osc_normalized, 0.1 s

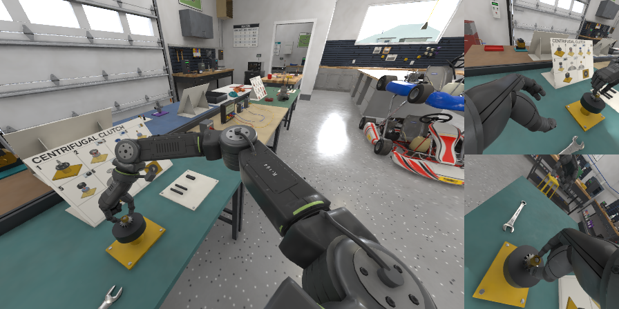R 550 -7 133, 0 -2 -100, -15 99 -2, 13, tips 13 22 105, 13 58 106, 5 36 62, -8 34 55, -18 33 50. L 433 231 202, 19 -72 -67, -97 -26 0, 46, tips 13 -10 105, 20 -68 105, 5 -69 106, -8 -33 55, -18 -33 50. Base. Camera 120 -58 539, 63 -55 -55, -66 -75 0

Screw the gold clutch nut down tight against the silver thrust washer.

[-0.003, 0.004, -0.002, 0.006, 0.000, 0.029, 0.68, 0.000, 0.000, 0.000, 0.000, 0.000, 0.000, 0.000, 0.000, 0.000, 0.000, 0.000, 0.000, 0.000, 0.000, 0.000, 0.001, 0.003, -0.001, 0.000, 0.000, 0.000, -0.14, 0.000, 0.000, 0.000, 0.000, 0.000, 0.000, 0.000, 0.000, 0.000, 0.000, 0.000, 0.000, 0.000, 0.000, 0.000, 0.000, 0.000, 0.000]
